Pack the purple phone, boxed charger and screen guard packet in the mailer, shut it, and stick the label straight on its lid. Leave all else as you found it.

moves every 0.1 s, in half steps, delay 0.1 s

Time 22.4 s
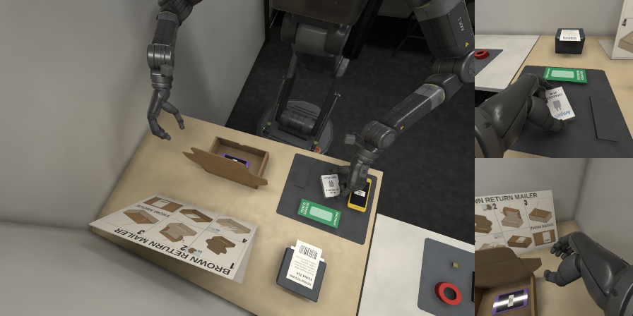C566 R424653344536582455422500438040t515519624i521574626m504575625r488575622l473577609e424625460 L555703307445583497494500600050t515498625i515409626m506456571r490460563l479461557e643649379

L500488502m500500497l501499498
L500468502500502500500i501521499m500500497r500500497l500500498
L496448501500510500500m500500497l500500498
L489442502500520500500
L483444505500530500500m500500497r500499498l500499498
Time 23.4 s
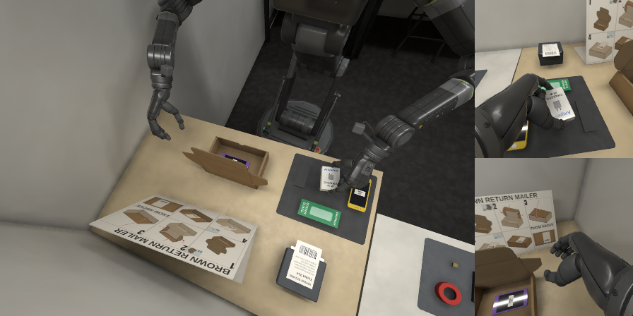C566 R424653344536582455421500438040t515519624i521574626m504575625r488575622l473577609e424625460 L551687308446584511519500598051t515498625i515409626m506456563r490459557l478459552e648635369

L502496500r500499499
L495496503
L462490517500504500500e481514492
L426484532500506500500e460534488
L405480538500506500500e442546486
L402480540500506500500e433550487
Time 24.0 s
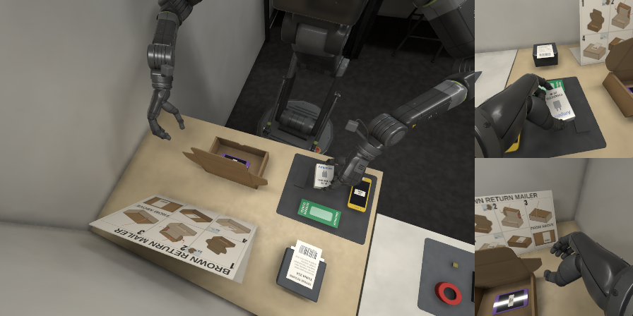C566 R424653344536582455421500438040t515519624i521574626m504575625r488575622l473577609e424625460 L544685311446584512521500598051t515498625i515409626m506455562r490457556l478458551e644638367

L403482538498508500500e427546488
L403486538498508500500e423542487
L402486533500506502500
L402488531500506502500
L402490530500506500500t500479500i502520500
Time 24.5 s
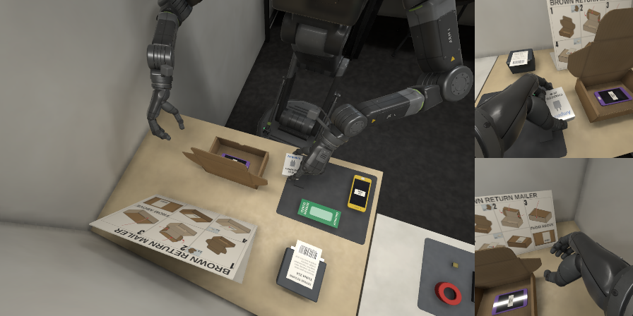C566 R424653344536582455421500438040t515519624i521574626m504575625r488575622l473577609e424625460 L518682320447584515527500596051t515498625i515409626m506455562r490457556l478458551e625650364

L400492529500506500500
L399494527500506500500
L401494527500508500500e408508492
L401494527500508500500e409502494
L405496526500506500500e411498499
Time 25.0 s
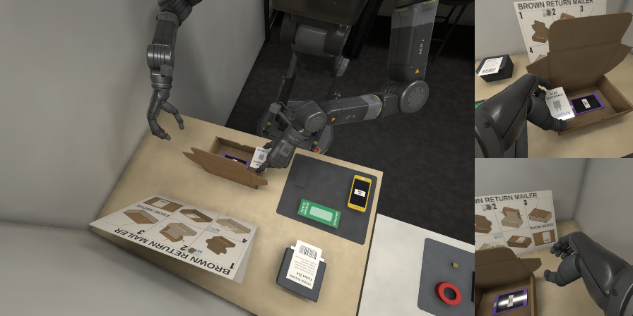C566 R424653344536582455421500438040t515519624i521574626m504575625r488575622l473577609e424625460 L492681327448584518533500594051t514498625i516409626m506455562r490457556l478458551e601655362

L414506524498504502500
L425520520498504502500
L446544514
L464560507
L476570506
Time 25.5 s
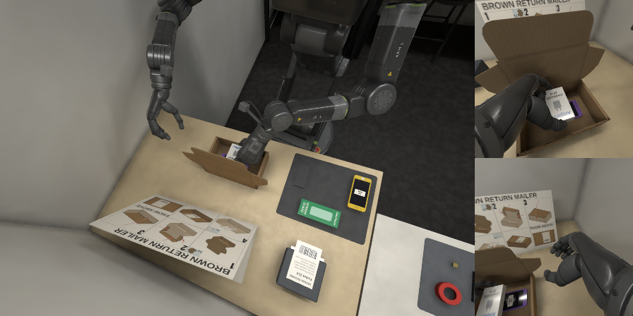C566 R424653344536582455421500438040t515519624i521574626m504575625r488575622l473577609e424625460 L469687333449584520537500593051t514498625i516409626m506455562r490457556l478458551e580656365

L483566505
L491550502
L500532500500500500500
L504514501t502479500
L504504501
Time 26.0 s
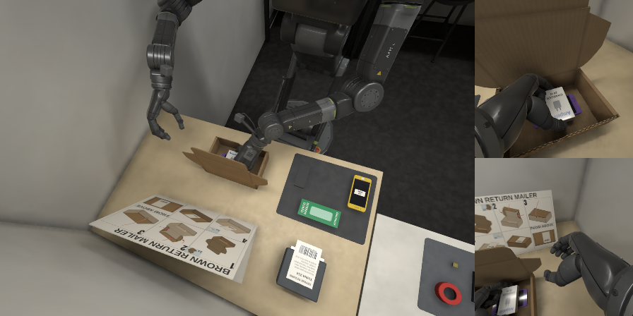C566 R424653344536582455422500438040t515519624i521574626m504575625r488575622l473577609e424625460 L466700333449584520537500593051t514498625i516409626m506455562r490457556l478458551e576658369

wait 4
L504496501
hold
hold
hold
Lt502484500i500515500
Lt501495500i500505500
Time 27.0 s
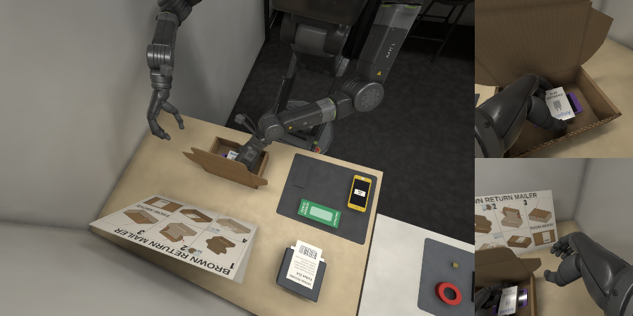C566 R424653344536582455422500438040t515519624i521574626m504575625r488575622l473577609e424625460 L466701333449584520537500593051t515498625i515409626m506455562r490457556l478458551e576658369

Lt500501500i500499500
Lt499501500
Lt499501500i500499500
Lt500501500i500499500
hold
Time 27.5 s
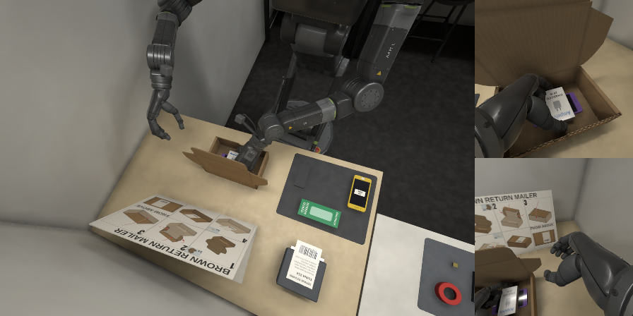C566 R424653344536582455422500438040t515519624i521574626m504575625r488575622l473577609e424625460 L466701333449584520537500593055t515501625i515407625m506455562r490457556l478458551e576658369

hold
L504492499i500498500m500501504r500502502l500501502
L509462498t500501500m500502507r500502506l501503503e509490484
L515428497i500498500m500501509l501502505e518486473
L529412498t500501500l500501503e528486471
L542416502m500499504r500500502l500500502e538490475
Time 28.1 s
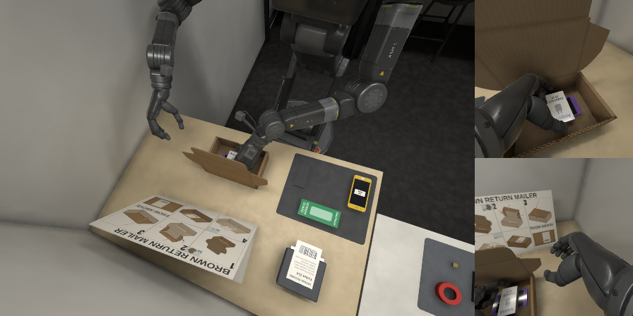C566 R424653344536582455422500438040t515519624i521574626m504575625r488575622l473577609e424625460 L468691333449584520537500593057t515502625i515404625m506457571r490460562l479461555e580656365

L561430500m500500503r500500502l500500502e555492478
L576450495m500500502e569494483
L593472484502500502500r500500502l500500502e584494486
L597490472r500500502e592490488
L603500465l501500502
